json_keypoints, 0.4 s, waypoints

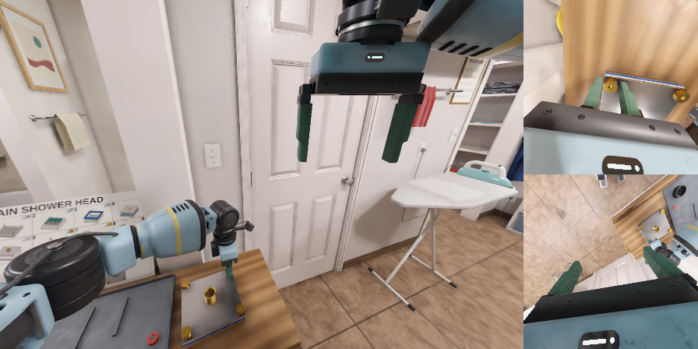R 419 -106 487, 0 0 -100, 0 100 0, 110. L 601 128 47, 0 0 -100, -93 -38 0, 30. Base. Camera 179 3 546, 93 3 -36, 3 -100 0
{"right": {"points": [418.4, -106.7, 606.8, 418.7, -171.4, 486.6, 418.6, -41.4, 486.9]}, "left": {"points": [600.9, 127.7, 166.5, 577.2, 118.5, 46.6, 623.9, 137.4, 46.5]}, "base": [0.0, 0.0, 0.000]}

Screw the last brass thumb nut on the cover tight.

{"right": {"points": [418.3, -106.7, 606.9, 418.6, -171.4, 486.8, 418.5, -41.4, 487.1]}, "left": {"points": [600.7, 127.7, 166.5, 591.1, 124.4, 46.5, 609.7, 131.6, 46.5]}, "base": [-0.1, 0.1, 0.000]}
